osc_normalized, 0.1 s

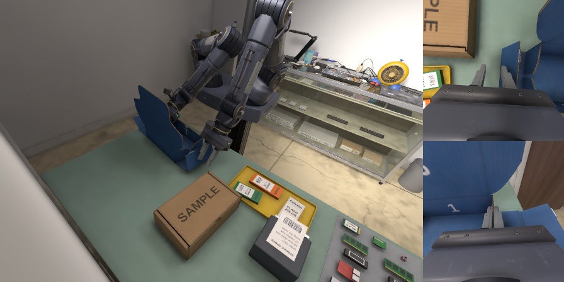R 505 -117 873, 89 -12 -43, -13 -99 0, 2. L 521 200 878, 50 -7 -86, -15 -99 0, 34. Base. Camera 959 497 1405, -66 -42 -63, -60 80 10

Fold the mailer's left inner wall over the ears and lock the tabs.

[-0.001, -0.002, -0.001, 0.000, 0.000, 0.000, 1.00, -0.006, -0.029, 0.053, -0.008, -0.025, -0.005, 0.23, 0.000, 0.000, 0.000]
